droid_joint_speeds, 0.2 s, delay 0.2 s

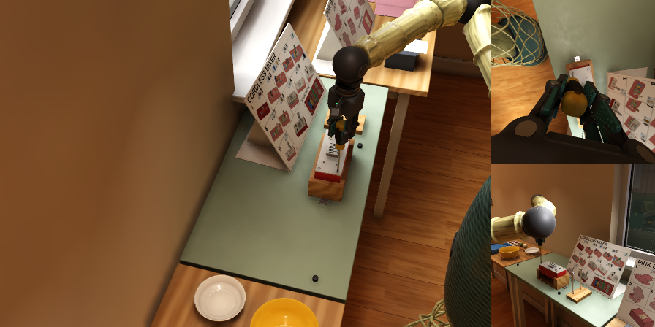R joints 115 60 81 128 -72 -92 -2, 554 -224 277, 0 1 -100, 94 -35 0, 31. Torso joints 626. Base. Camera 286 888 1393, 31 -60 -74, -91 -42 -4

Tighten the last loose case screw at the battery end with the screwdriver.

[0.20, -0.02, -0.24, 0.00, 0.05, 0.09, 1.89, 0.81, 0.000, 0.000, 0.000, 0.00]
